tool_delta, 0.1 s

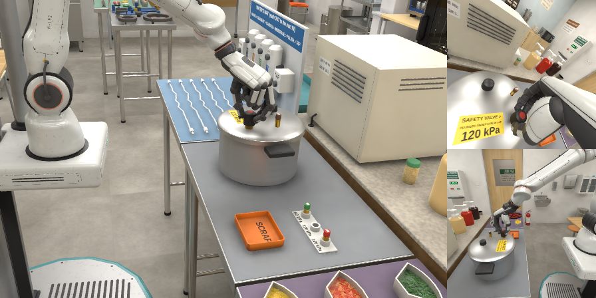R 107 515 1224, 1 100 2, 95 0 -32, 26, tips 21 40 176, 34 86 178, 8 88 178, -14 61 79, -31 59 72. Base. Camera 735, 2 46 89, 100 -5 0

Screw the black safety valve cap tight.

R498502500500499537486t502524493i498491497m500489496r500500500l501500500 B500500500
